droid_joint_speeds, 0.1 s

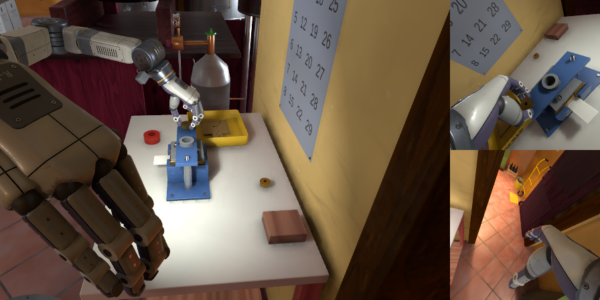R joints 97 13 -57 79 55 -106 52, 623 -36 399, 0 0 -100, 100 0 0, 96, tips 15 -12 123, 21 106 124, 4 106 125, -13 107 122, -28 104 102. L joints 97 115 -101 113 76 -52 15, 369 575 126, -1 0 -100, -98 -22 1, 22, tips 16 -28 124, 24 -65 125, 5 -66 125, -10 -42 56, -22 -42 51. Torso joints 638. Base. Camera 785 -161 598, -30 77 -56, 92 38 3

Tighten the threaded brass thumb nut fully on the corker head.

[0.01, -0.01, 0.00, -0.02, 0.00, 0.00, -0.01, 0.00, 0.000, 0.000, 0.000, 0.000, 0.000, 0.000, 0.000, 0.000, 0.000, 0.000, 0.000, 0.000, 0.000, 0.000, 0.000, 0.33, -0.15, -0.17, -0.60, 1.38, -0.38, -2.41, 0.92, -0.012, 0.012, 0.000, 0.003, -0.016, 0.000, 0.000, -0.011, -0.009, 0.000, 0.000, 0.000, 0.000, 0.000, 0.000, -0.008, 0.000, 0.000, 0.00]
